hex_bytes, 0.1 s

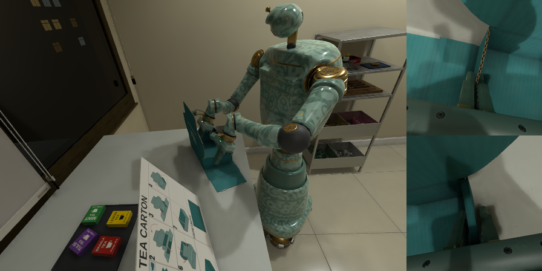R -106 599 901, -54 84 -12, -32 -7 94, 19. L -13 600 692, -47 87 -16, -31 1 95, 3. Base. Camera 631, -7 54 84, 99 13 0

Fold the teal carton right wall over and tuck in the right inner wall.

7F780080B800800800D44800800800800800800F83800800800
